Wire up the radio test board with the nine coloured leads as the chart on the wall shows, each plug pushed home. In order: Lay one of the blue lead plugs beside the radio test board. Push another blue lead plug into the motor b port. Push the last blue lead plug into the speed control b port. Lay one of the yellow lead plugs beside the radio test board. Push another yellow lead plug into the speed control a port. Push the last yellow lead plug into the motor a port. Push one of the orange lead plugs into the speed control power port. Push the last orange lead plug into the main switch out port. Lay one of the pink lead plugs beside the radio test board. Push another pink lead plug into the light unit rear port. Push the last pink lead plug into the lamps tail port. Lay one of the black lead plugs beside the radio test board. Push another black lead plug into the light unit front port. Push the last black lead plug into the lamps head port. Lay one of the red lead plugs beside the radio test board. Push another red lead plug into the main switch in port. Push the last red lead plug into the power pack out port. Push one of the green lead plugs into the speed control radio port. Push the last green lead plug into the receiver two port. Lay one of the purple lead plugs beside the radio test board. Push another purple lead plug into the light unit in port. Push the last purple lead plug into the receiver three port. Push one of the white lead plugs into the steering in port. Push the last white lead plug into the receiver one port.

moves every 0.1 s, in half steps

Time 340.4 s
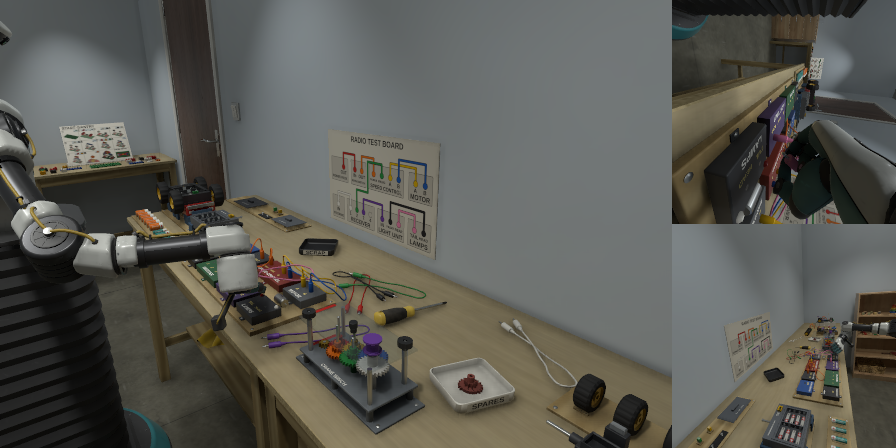C518 R451621490547558567421493561000t518544605i519552608m506545563r490542556l478542551e373571434

R516400515498500501500t504523482i505478482
R526412521497502504500
R530434521491508513500
R527454518479518526500
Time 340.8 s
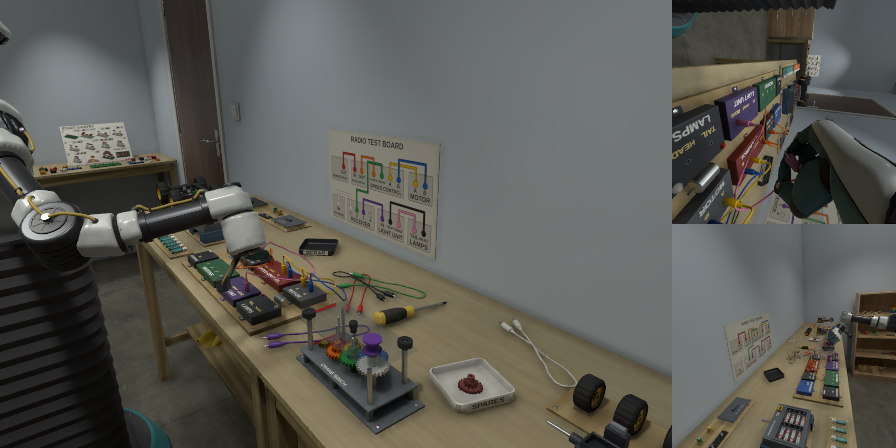C518 R456602494546562564423492563000t518544606i519552608m506545563r490543556l478542551e377566434

R523466511470528534500
R519474507465534539500
R518480505465540539500
R516484506465546539500
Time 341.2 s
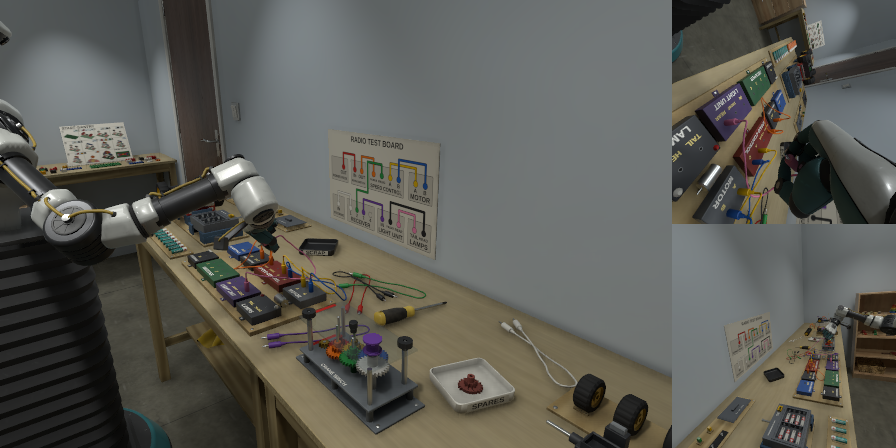C518 R460598494538584538441490580000t518544606i519552608m506545563r490543556l478542551e382567442

R515488504464550537500
R514490502467554533500
R513490500470556530500
R513492498471558527500
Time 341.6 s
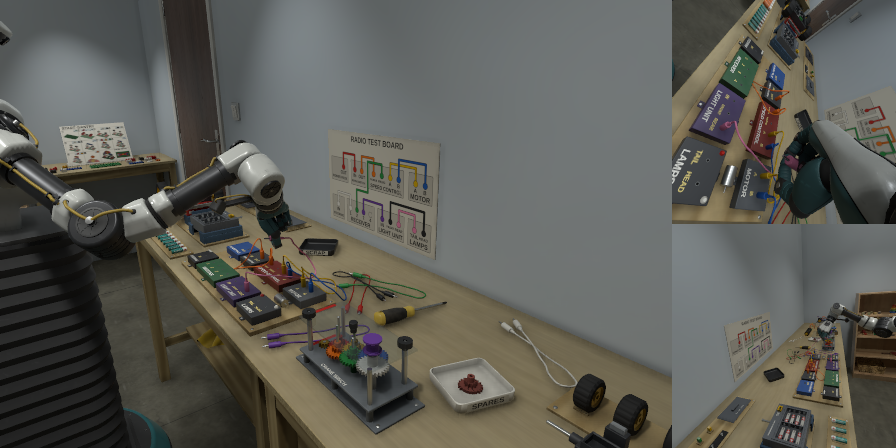C518 R463597493524597506474500597000t518544606i519552608m506545563r490543556l478542551e386569453

R513492498472562525500
R513494498474564519500
R513496498476564516500
R512496497479566512500
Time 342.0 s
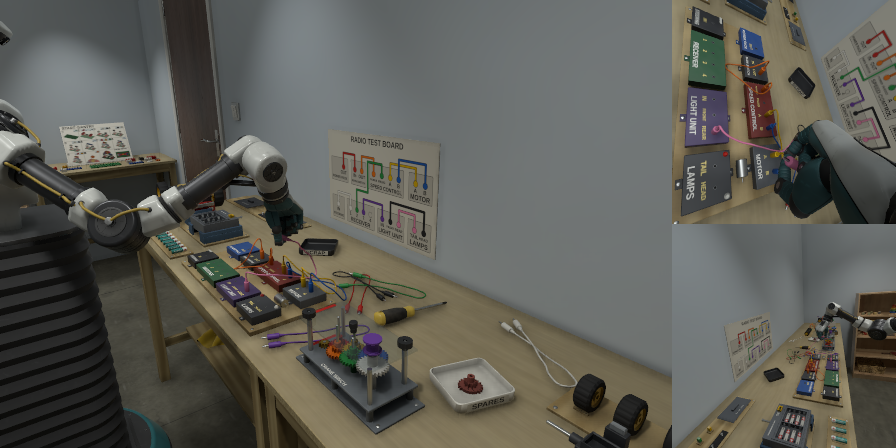C518 R466596492506598482516517597000t518544606i519552608m506545563r490543556l478542551e389571463

R511496495482568509500
R510496493482570504500
R511496495485568501500
R511496495488570497500
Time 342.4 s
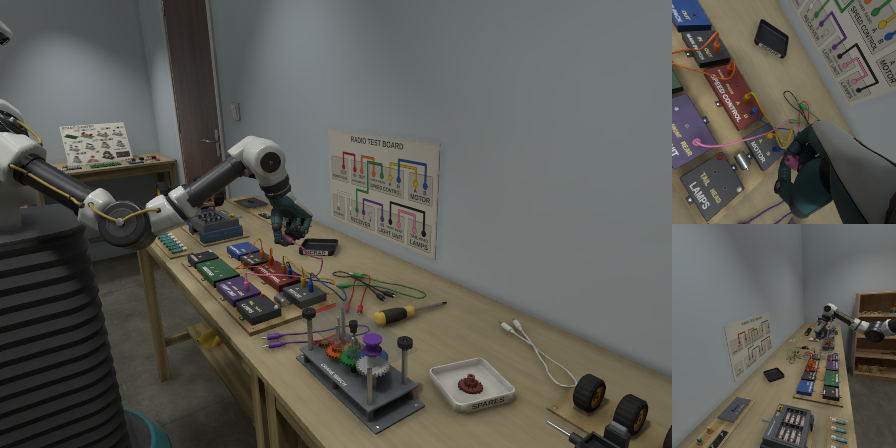C518 R468596490490595472557528577000t518544606i519552608m506545563r490543556l478542551e389573470

R510496493491570495500
R507496492494570492500
R506496490496570487500
R507498492497568484500
